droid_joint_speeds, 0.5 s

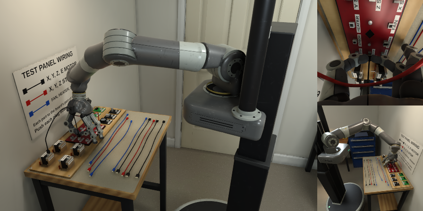R joints -49 74 -57 85 -77 -81 -20, 649 211 43, -5 22 -97, -98 -22 -1, 5, tips 0 -16 159, 30 95 176, 0 12 160, -30 95 176. Torso joints 848. Base. Camera -155 898 694, 43 -78 -45, -88 -48 -1

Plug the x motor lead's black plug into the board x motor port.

[0.00, 0.02, 0.01, -0.01, 0.01, 0.01, -0.01, 1.00, 0.000, 0.010, -0.008, 0.000, 0.001, -0.001, 0.000, -0.014, -0.013, 0.000, 0.000, 0.000, 0.000, 0.000, 0.000, 0.000]
